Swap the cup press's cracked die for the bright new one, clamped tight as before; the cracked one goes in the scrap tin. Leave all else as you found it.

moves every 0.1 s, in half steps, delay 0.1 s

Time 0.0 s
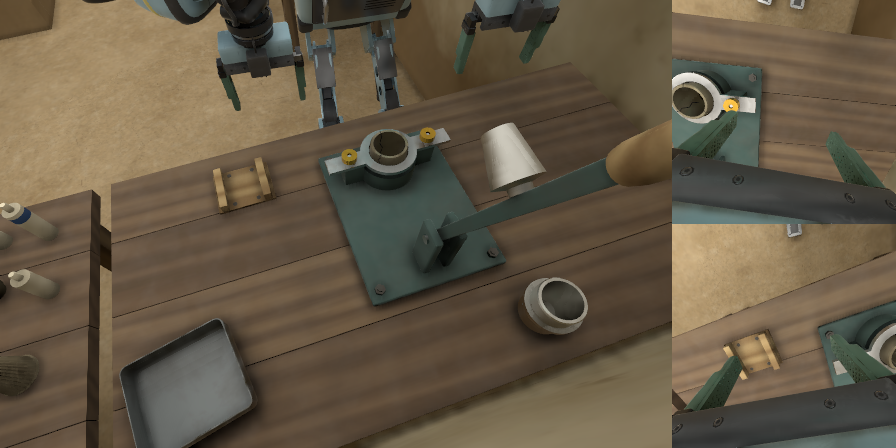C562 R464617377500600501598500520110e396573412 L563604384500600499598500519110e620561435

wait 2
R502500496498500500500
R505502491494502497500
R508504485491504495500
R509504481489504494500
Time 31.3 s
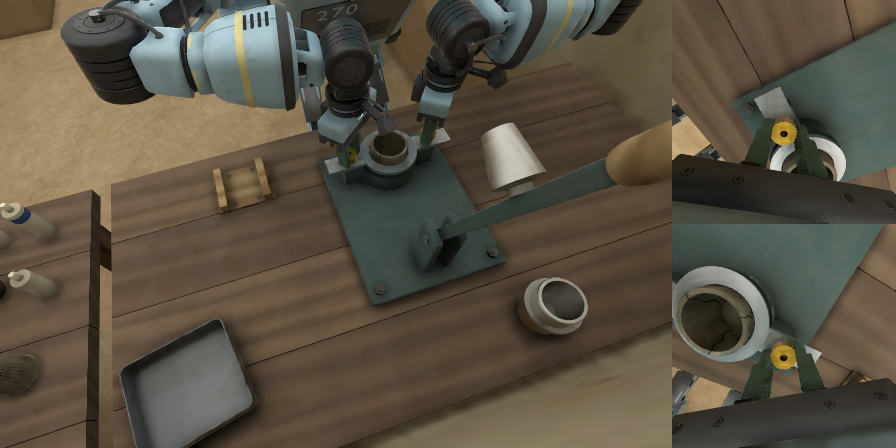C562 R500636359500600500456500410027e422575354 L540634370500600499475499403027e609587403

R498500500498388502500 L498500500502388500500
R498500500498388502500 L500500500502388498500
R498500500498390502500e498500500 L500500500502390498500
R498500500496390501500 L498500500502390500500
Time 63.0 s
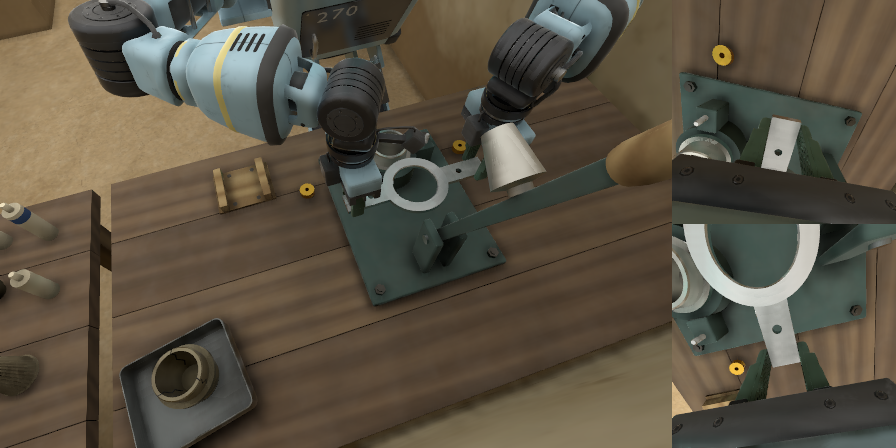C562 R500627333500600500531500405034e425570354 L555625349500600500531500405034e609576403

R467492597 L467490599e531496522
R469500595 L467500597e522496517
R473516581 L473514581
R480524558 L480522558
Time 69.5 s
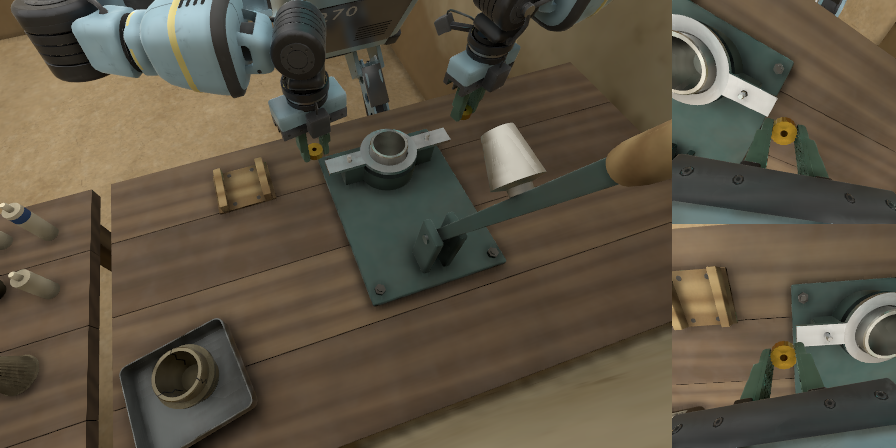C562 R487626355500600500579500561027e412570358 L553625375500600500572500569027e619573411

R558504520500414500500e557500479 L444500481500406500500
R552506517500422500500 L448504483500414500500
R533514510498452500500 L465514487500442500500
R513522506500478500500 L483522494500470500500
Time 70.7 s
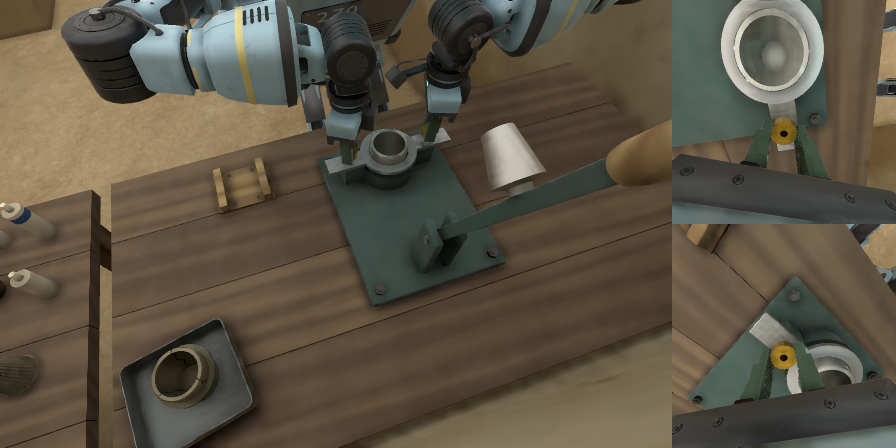C562 R500634359500600500526500597027e423574354 L540631370500600500507500600027e609575403

R500508500 L500508500
R500510500 L500510500
R500508500500508500500 L500508500500508500500
R500506500500546500500e500496500 L502506500500546500500
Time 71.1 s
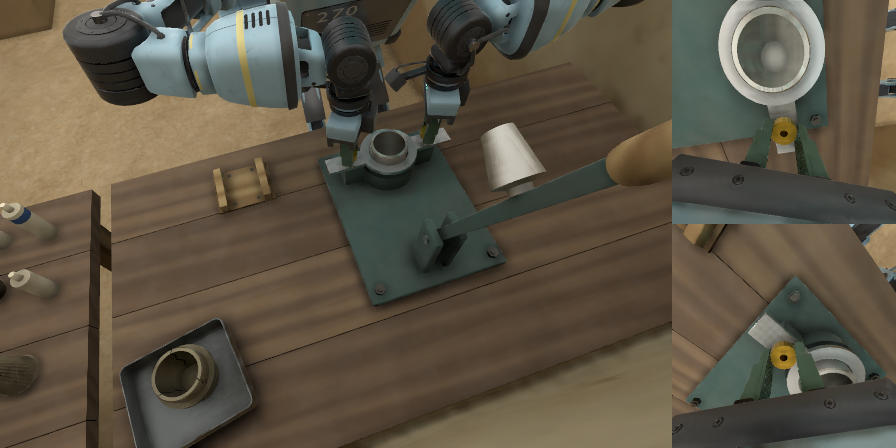C562 R500635359500600500528500596027e423575354 L540633370500600500509500600027e609576403

R500502500500588498500 L502502500500588500500e500500500
R500502498500606498500 L500502500500606500500
R500502498502610498500e498492500 L500502498500612500500
R500502498502612498500 L500502498500612500500
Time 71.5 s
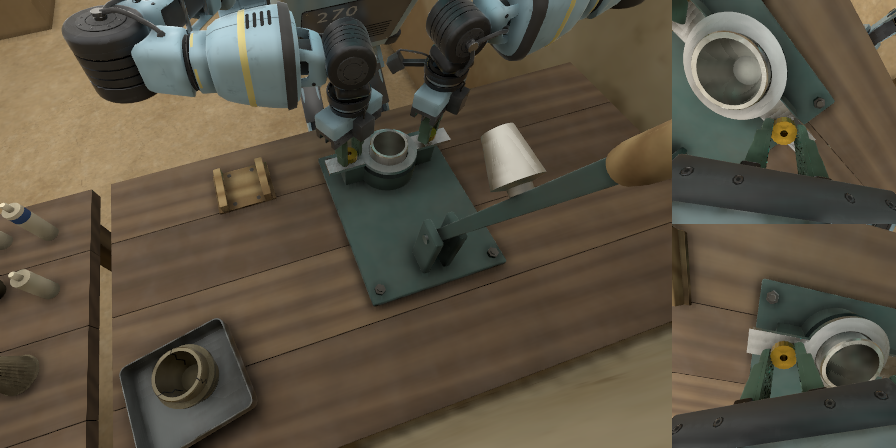C562 R500635358499600500585501553027e423573354 L540633370500600500574500568027e609577403

R500502498500612498500 L500502498500610500500
R500502500501610496500 L500502498500610502500e500504500
R500502500501610496500 L500502498500612502500
R500500500501612496500e498494502 L500502498500612502500
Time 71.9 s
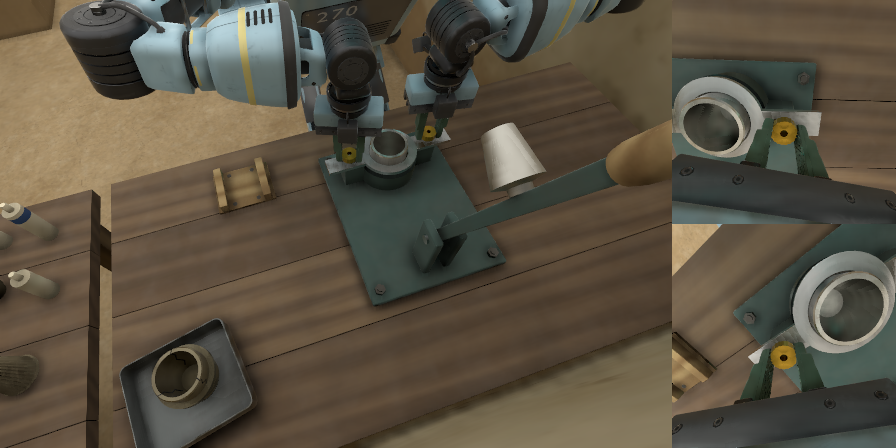C562 R500636358499600500598501482027e424573354 L540633370500600500600500501027e609578403

R500500500501612496500 L498502498500610502500
R500500500501612496500e494488503 L498502498500610502500
R500500500501610496500 L498502500500612502500
R500500500501610496500 L498502500502612502500e502504500
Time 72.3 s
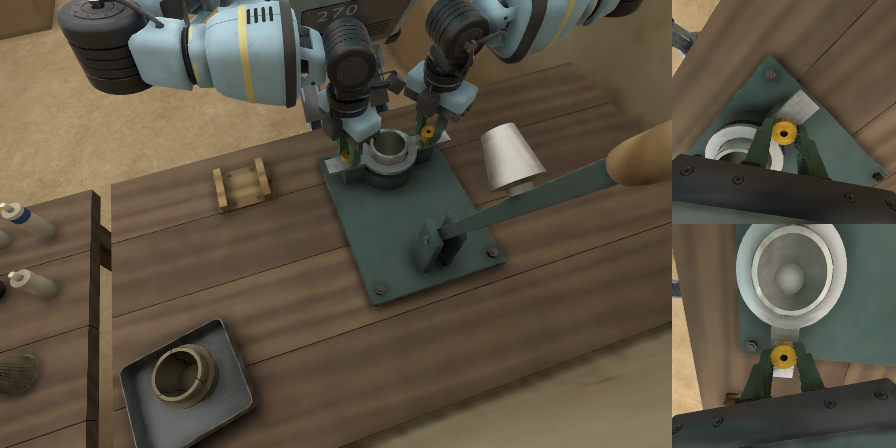C562 R500636358499600500544500410027e424571354 L540633370501600500560499420027e609580403

R500500500501612496500 L498502500502612502500
R500500500501612496500e496490503 L498502500502612502500
R500500500500612498500 L498502500502612502500e500504500
R500500500500612498500 L498502500502612502500
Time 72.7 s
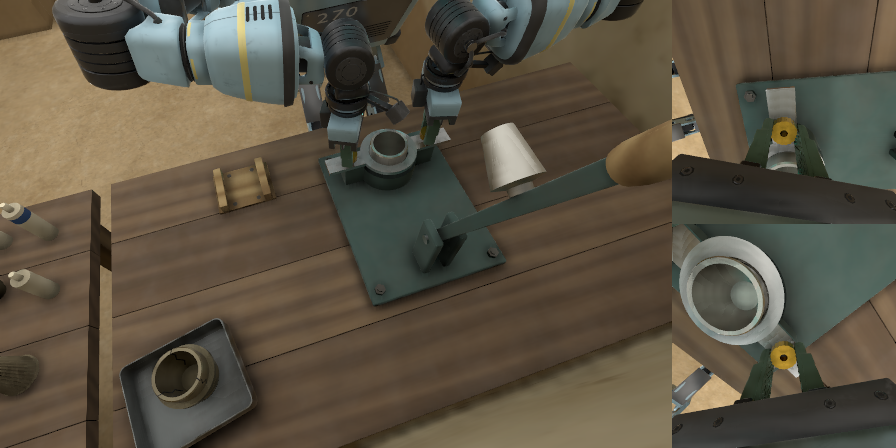C562 R500636359500600500462500408027e423569355 L540633370500600500480500402027e609581403

R500500500500610498500 L498500502502610502500
R500500500500610498500 L498500502500610502500e500504500
R500500500501610496500 L498500502500612502500
R500500500501612496500e502492502 L498500502502612500500
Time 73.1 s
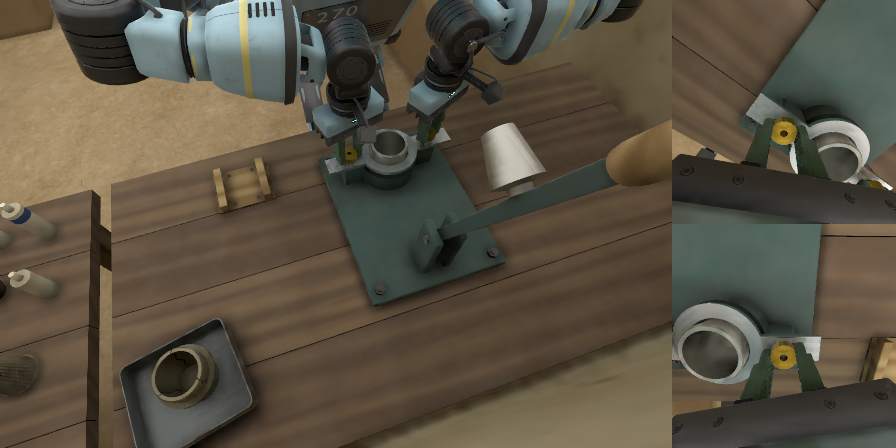C562 R500636359500600499406499466027e424567355 L540633370500600499414500449027e609582403

R500500500502612496500 L498500502502612502500
R500500500502612496500e499486504 L500500502502612502500
R500500500502612496500 L500500502502610500500e502502500
R500500500500610498500 L500500502502610502500
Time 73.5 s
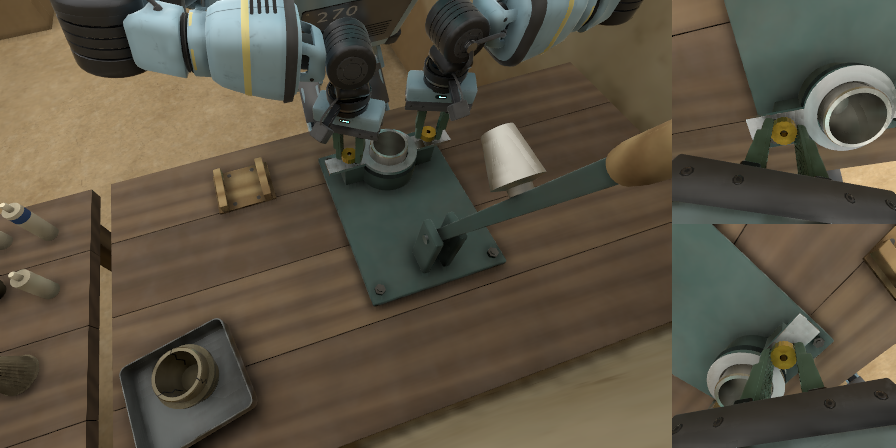C562 R500636359500600500412500548027e425564356 L540633370500600499405501530027e609583403

R500500500500604498500 L500500502502604502500
R500500500500564498500 L500500502502564500500
R500498500500522498500 L500500502502522500500
hold
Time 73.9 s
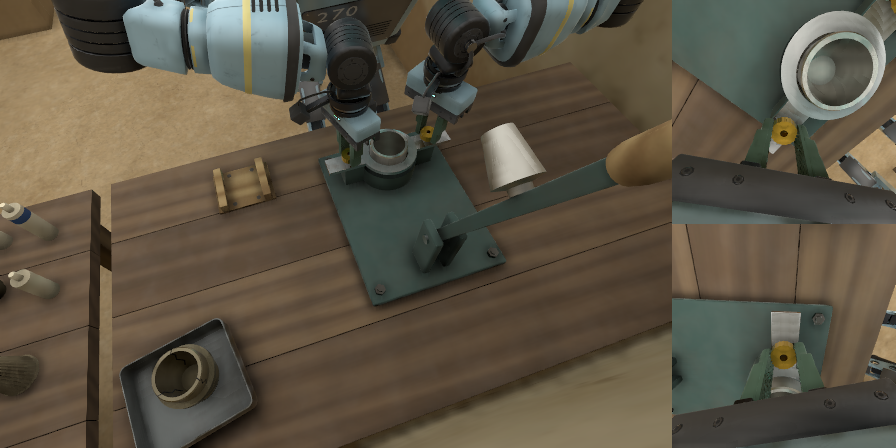C562 R500636359499600500445500584027e425564356 L540633370500600500430501572027e609584403

hold
R500500500500454500511 L500500502502454500512e500494500
R500500500500408500500 L500500502500408500500
R500500500500390500500e494510499 L500500500500390500500e502492502
